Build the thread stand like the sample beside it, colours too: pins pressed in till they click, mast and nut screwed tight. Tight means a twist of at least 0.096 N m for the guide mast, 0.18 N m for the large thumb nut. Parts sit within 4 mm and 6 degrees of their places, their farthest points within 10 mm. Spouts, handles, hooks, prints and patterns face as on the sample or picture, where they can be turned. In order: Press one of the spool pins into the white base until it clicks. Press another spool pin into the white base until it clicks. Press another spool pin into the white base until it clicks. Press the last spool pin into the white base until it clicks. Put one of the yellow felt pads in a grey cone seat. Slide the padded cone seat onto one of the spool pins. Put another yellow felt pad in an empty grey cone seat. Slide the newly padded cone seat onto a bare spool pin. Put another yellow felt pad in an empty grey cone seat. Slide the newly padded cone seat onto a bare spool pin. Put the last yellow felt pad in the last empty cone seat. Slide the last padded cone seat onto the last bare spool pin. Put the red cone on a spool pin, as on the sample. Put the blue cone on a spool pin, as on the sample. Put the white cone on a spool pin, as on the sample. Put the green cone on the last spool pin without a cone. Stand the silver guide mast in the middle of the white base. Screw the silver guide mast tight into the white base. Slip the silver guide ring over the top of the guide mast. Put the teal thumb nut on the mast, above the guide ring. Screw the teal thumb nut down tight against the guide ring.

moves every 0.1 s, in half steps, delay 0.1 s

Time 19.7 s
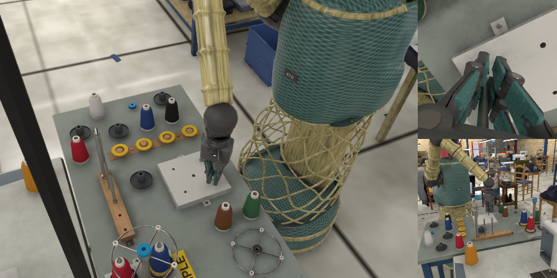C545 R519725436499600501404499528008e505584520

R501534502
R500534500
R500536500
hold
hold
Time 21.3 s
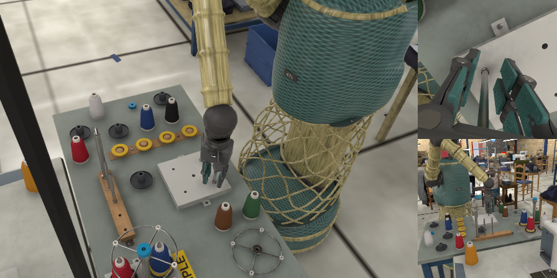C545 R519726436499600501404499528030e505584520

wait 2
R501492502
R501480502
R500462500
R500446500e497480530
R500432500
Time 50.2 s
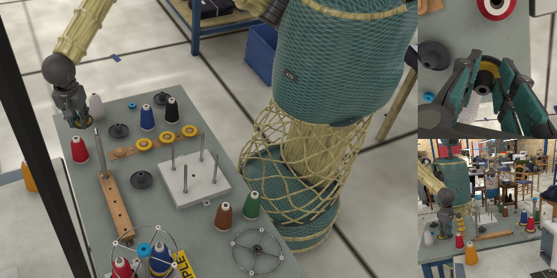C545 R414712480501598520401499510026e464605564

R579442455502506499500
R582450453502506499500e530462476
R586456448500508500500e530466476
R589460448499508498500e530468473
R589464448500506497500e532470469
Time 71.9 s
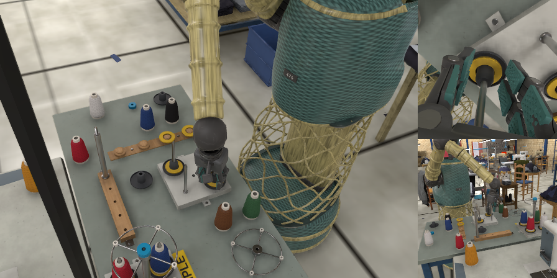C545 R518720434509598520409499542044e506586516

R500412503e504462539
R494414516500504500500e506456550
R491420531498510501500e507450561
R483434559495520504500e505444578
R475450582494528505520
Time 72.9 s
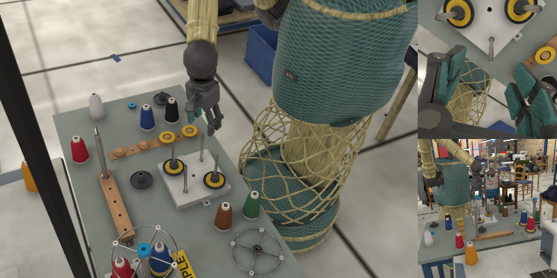C545 R509693465507599507429500571064e511560557

R469534594496530508500
R473550586496528508500
R478562580497526507500
R480576568497522507500e506500484
R483586554499516506500
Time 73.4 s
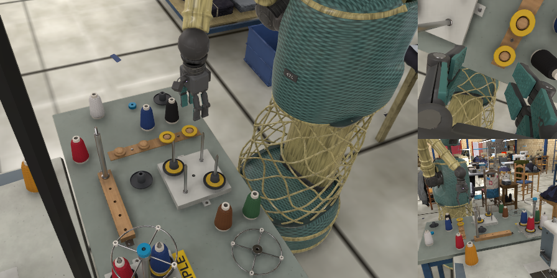C545 R501705489502600501450500587064e515556563

R490592537501512504500
R494590522500508503500
R498570511
R499544506
R501520502
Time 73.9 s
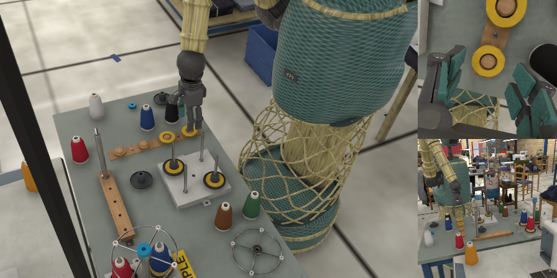C545 R499727497500600500458500591064e512562547

hold
hold
hold
R499518498
R499534498
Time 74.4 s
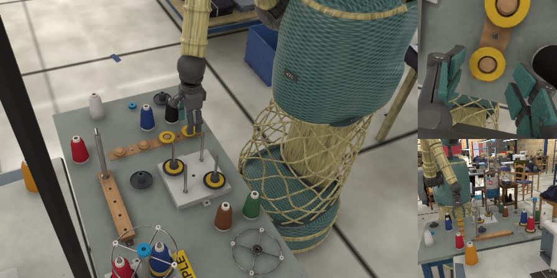C545 R499729497500600500457500590064e512563545

R500536500
R500528500
R501514502
R500504500
hold
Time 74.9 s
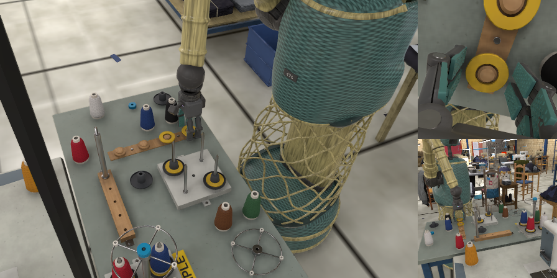C545 R499736497500600501457500590064e511567539

R502500499500500500488
hold
hold
hold
hold
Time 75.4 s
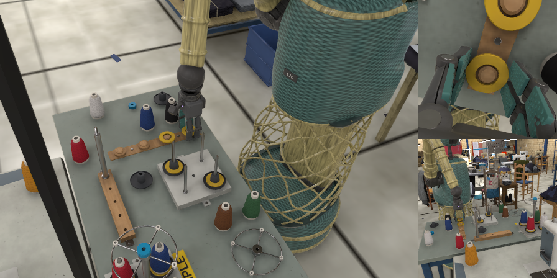C545 R499736497500600501457500590052e511567539

hold
R500488500
R500478500e503486525
R501470502e504484529
R501472502e504484526
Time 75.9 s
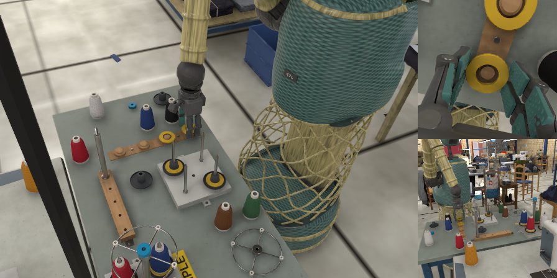C545 R499732497500600500457500590052e511565543

R500484500e504490516
Re502498506
R500500500
hold
hold
R500482500
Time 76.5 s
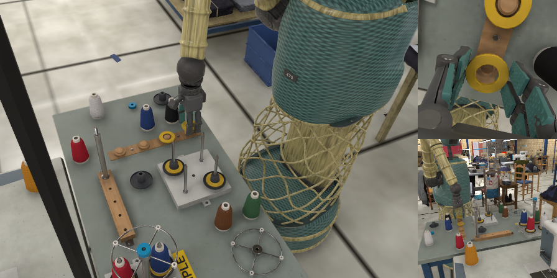C545 R499730497500600500457500590052e512564545

R498462501
R496432508e512468568
R490412517500502500500e515460595
R476410539e512462612
R464426560500504500500e508472617
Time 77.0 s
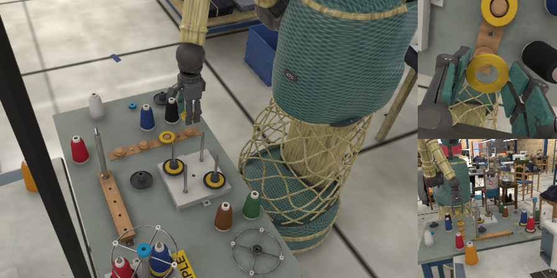C545 R497715500500600500458500591052e515555565

R453450578500506500500e500484609
R446474589e495492595
R442498594503504500500e487502578
R443518593503506500500e482508560
R446536589501506502500e474514539
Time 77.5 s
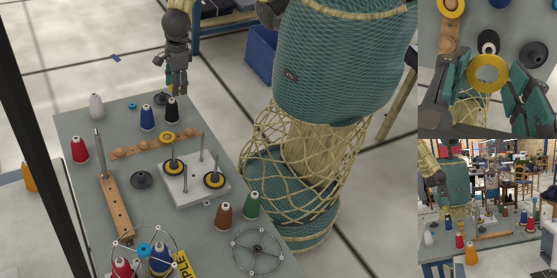C545 R484706522500600500462500592052e513554591

R449552583501506502500e467518519
R459570569e459526490
R469580552503502500500e454530467
R482568530e461526456
R492546513501502502500e475516459
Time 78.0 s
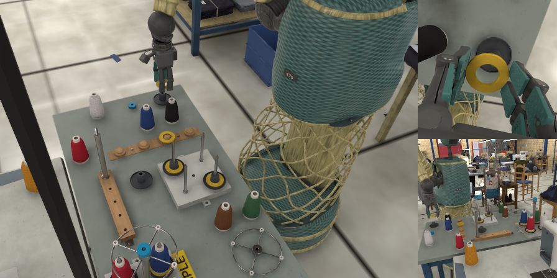C545 R473723540501600500465500594052e501561590

R499522506e489506471
R501508502e498502487
Re501500494
hold
hold
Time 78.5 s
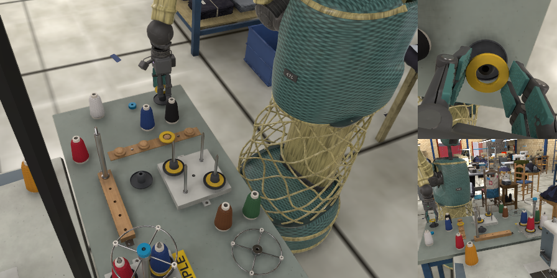C545 R472727541500600500466500594052e500562586

R502512496
R502526496
R500526497
R500520497
R502514499
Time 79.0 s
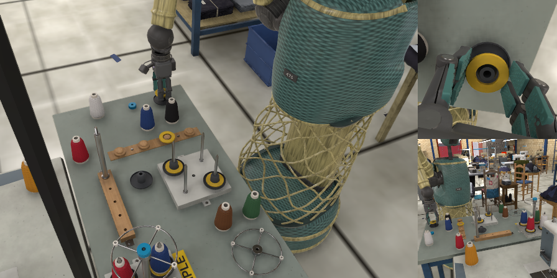C545 R472732540500600500466500594052e497564581

R500516500
R500514500
R500512500
R503506500
hold
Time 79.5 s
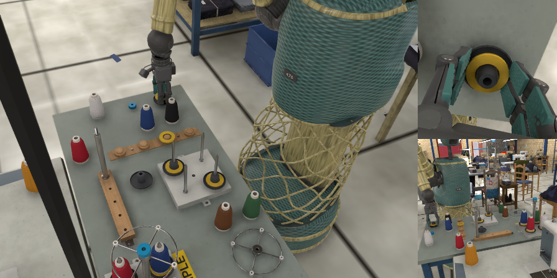C545 R472735540500600500466500594052e495566577

hold
hold
R500500500500500500510
hold
hold
hold
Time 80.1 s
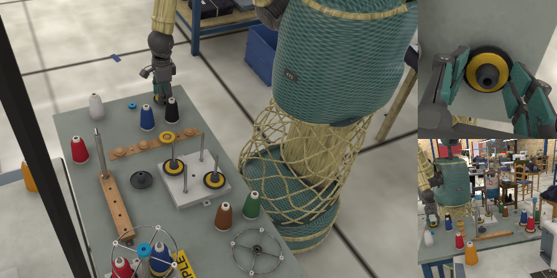C545 R473735540500600500466500594062e495566577

hold
hold
R496496498502500496500
R490492497505500489500
R484490494508500480500e452536577
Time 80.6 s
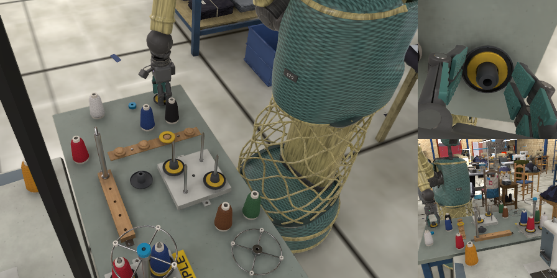C545 R472735540503600502466499594062e493567581

R477492492508500474500
R480496492506500478500
R488498494504500485500
hold
hold
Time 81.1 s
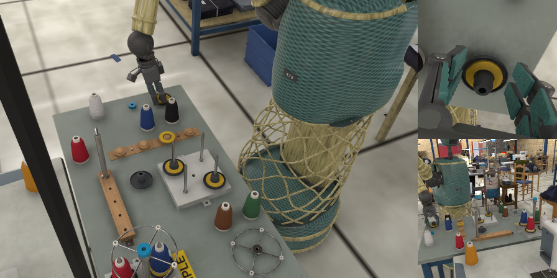C545 R467733538520598507466500594062e483576594

hold
R500498500500500500461
hold
hold
R502500499
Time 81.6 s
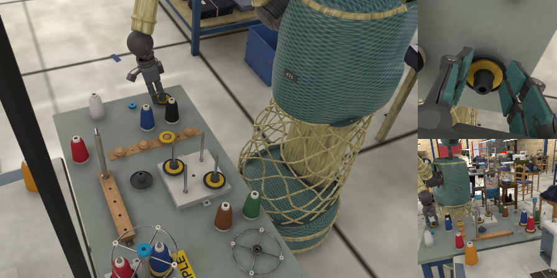C545 R467733539520598507466500594026e483576594

hold
R502500499500500500496
R500500500500500500496
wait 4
R502498499
R502490499
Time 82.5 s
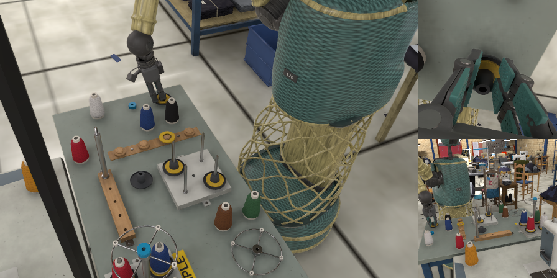C545 R468733538520598507466500594026e483576594

R502462496
R503434493500502500500e534470530
R510414483500508500500e546462533
R516404471502514499500e552458527
R523406456502520499500e554456510
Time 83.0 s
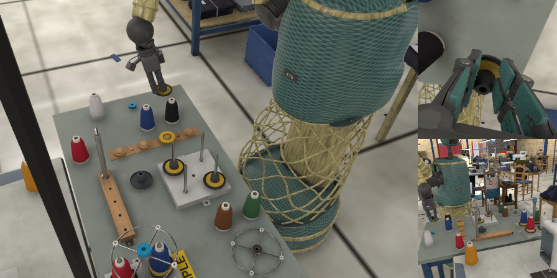C545 R469715535520598506471500596026e493568601

R529414445500526500500e554458496
R536428434500532500500e551462478
R541438426499536498500e547466466
R541452424499536498500e542472460
R541462424499536498500e539476455
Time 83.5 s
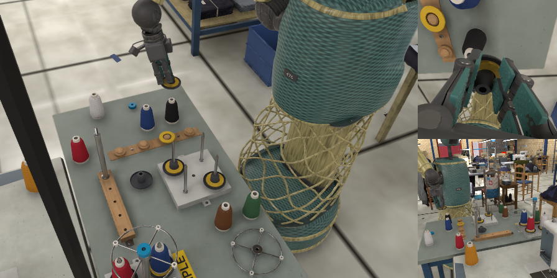C545 R479697517520598501500499600026e507557594

R541472426499536498500e538478450
R539478425499538498500e537480446
R541484424500538500500e536484444
R541488424500538500500e537486441
R541492424497536500500e540488439
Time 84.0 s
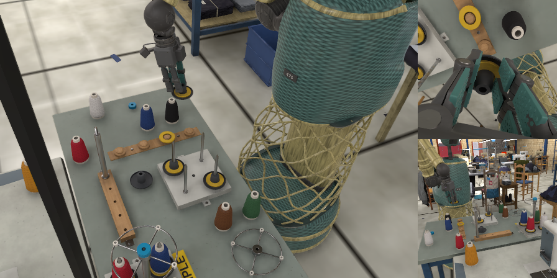C545 R490691497519598494535499594026e518552578

R539496425497536500500e540490439
R539500428500536500500e539492438
R537502431500534500500e538496440
R529502447497526500500e530498456
R518502467497516500500
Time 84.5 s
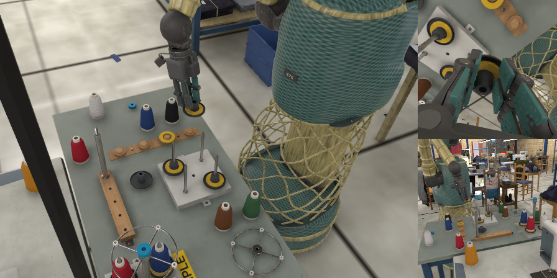C545 R500691479516598488561499579026e529550562

R507502485
R502502496500502500500
R500500500
hold
hold
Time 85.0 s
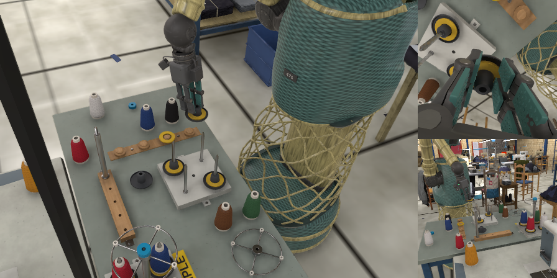C545 R501691477516598487564500577026e530550560

hold
R505500489
R511500477
R520504459
R525510445
R522522452
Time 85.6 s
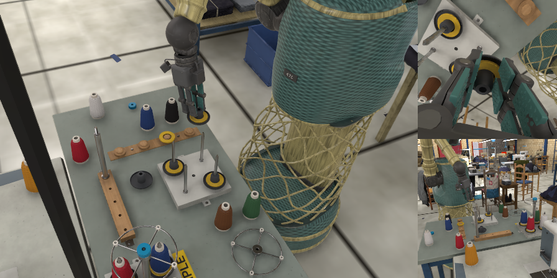C545 R503691471516598488564499577026e532551553

R514530468497502500500
R507528485497502500500
R502528496
R500536500
R500548500
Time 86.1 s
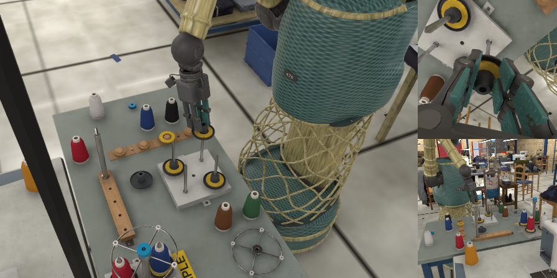C545 R506699465516598487565500576026e529555546

R500564500e468528469
R500576500e460534462
R501582502e461538456
R501578502e464540457
R500562500e470534465
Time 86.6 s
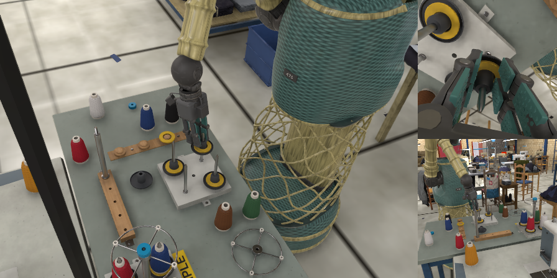C545 R506718465516598487564500576026e520564535

R500544500e480526475
R500530500e486518483
R500518500e490512490
R500508500e496504495
Re499502498
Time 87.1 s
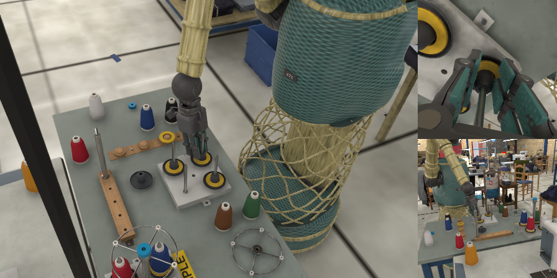C545 R506728465516598487564500577026e516568531

hold
hold
R501502502501500502518
hold
hold
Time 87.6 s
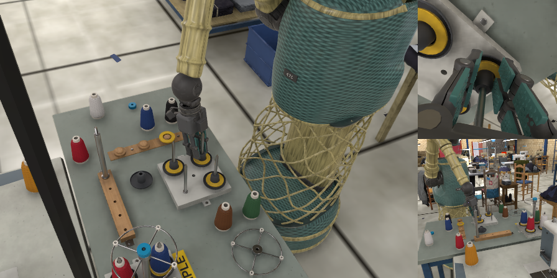C545 R506728465516598487564500576038e516568531

hold
hold
hold
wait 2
R502488499
R502472499
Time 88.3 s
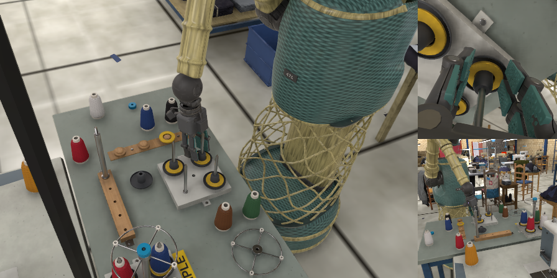C545 R506728465515598487564500576044e517568531

R500446500
R500424500
R500416500e532458551
R498422501500498500500e525464548
R490444507502488499500e514476537
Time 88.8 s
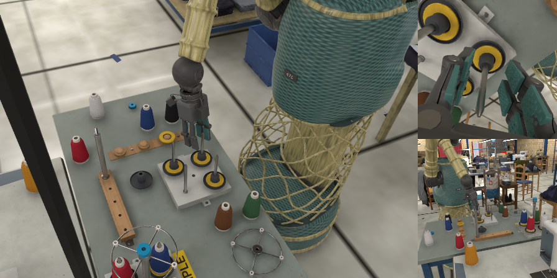C545 R506711465515598487564500576044e525558542

R483468514504478502500e500490524
R478492521504470505500e486500518
R473506524504464505520
R471514528504462505500
R470518527503462508500
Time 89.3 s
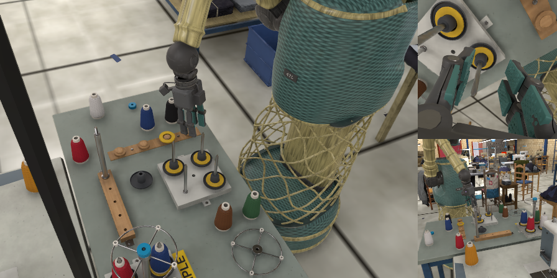C545 R500706470515599493543500590054e521558546

R471520528503462508500
R471522528503464508500
R470524527502464506500
R472526525500462507500
R472528525500462507500
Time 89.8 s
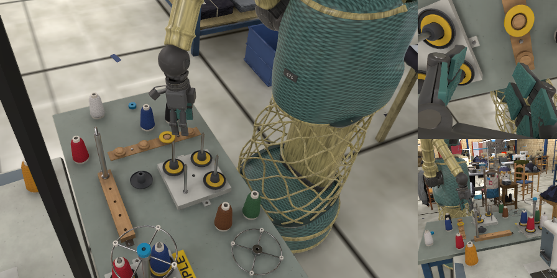C545 R492712478510599499509500600064e514561548

R471530528501462509500
R470534527500462507500
R472536525499462508500e467518506
R472540525499464508500e468520503
R474542526499466506500e473520497
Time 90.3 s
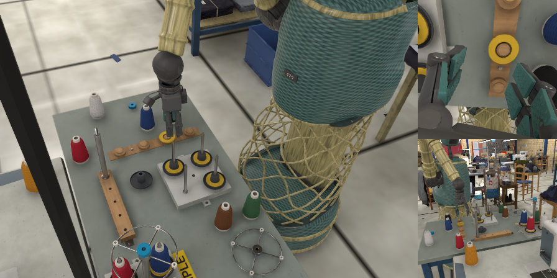C545 R484721485503600501473500596064e506566549

R481542518499476506500e479520488
R488536511498486504500e485516486
R496520505
R501504502500498500500
R502498499
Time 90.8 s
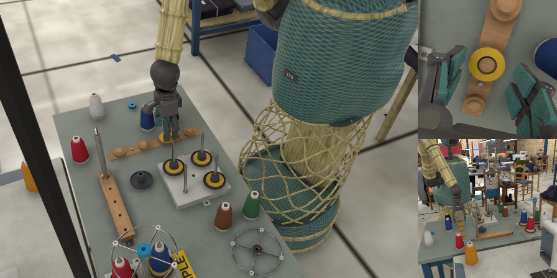C545 R480729488500600500458500591064e502569547

hold
R500502500
R500516500
R499530498
R499534498501500502500
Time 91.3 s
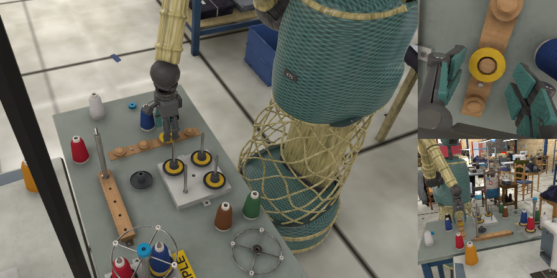C545 R481731488500600500458500591064e501571545

R500528500
R502514499
hold
hold
R501500502500500500489
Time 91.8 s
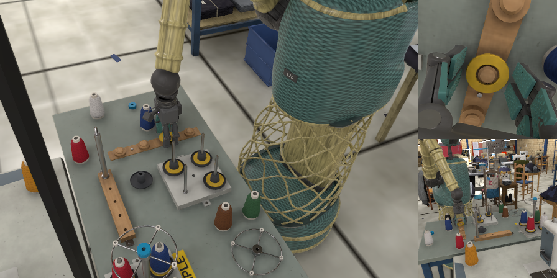C545 R480736488500600501458499591064e501573541

hold
hold
hold
hold
hold
R502488499
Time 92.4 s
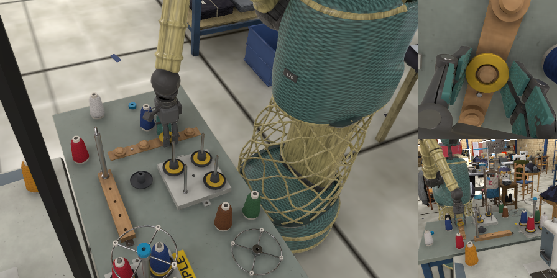C545 R480736488500600501458499591053e501573541

R502478499
R500472500
R500472500
R500482500
hold
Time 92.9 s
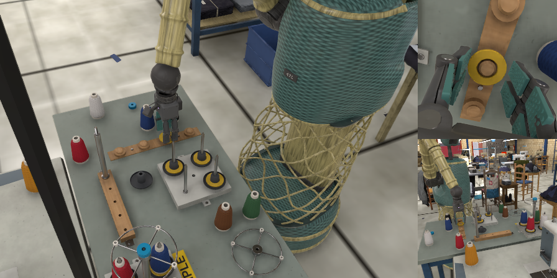C545 R480731488500600501458499591053e503570545

hold
hold
R500500500500500500510
hold
hold
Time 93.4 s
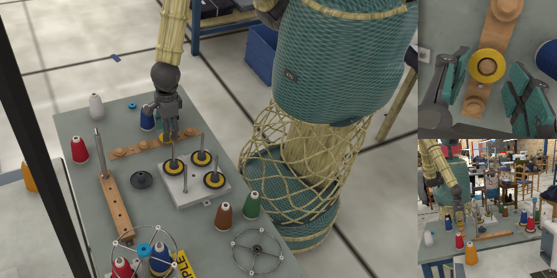C545 R480730488500600501458499591063e503570545

hold
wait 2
R502510499
R502522499
R500528500
R500526500499500498500
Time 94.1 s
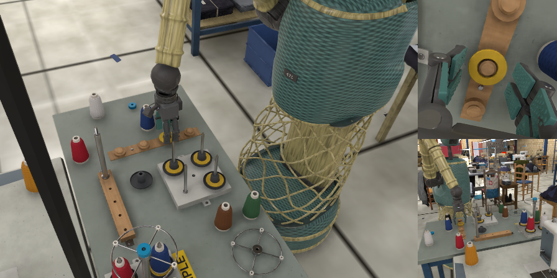C545 R481733488500600501458499591063e502572542

R500516500
R500504500
hold
R502498499500500500489
hold
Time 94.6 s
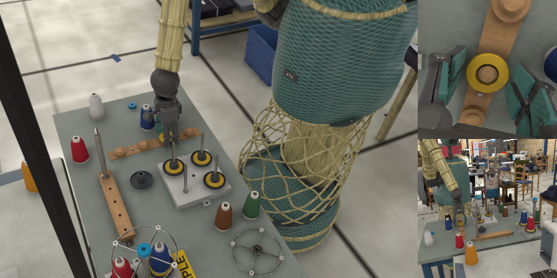C545 R480736488500600500458500591063e500573542

hold
hold
hold
hold
R500490500e501494509
R500478500e504488516
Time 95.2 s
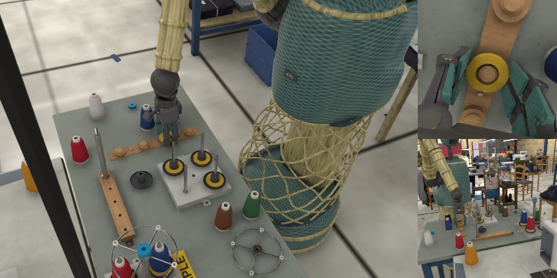C545 R480736488501600500458500591052e500573542

R500472500e508484521
R500472500e507486520
R500482500e504490512
Re501496504
R502500499
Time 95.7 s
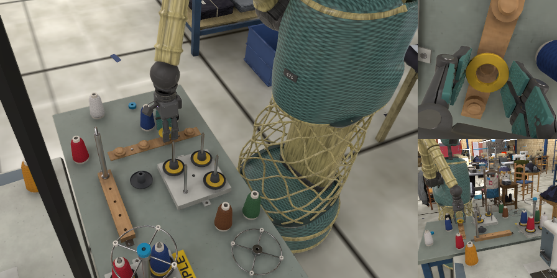C545 R480730488500600500458500591052e502570546

hold
hold
R500484500
R498468494
R492446476500496500500e507484527
R484432455500492500500e503488528
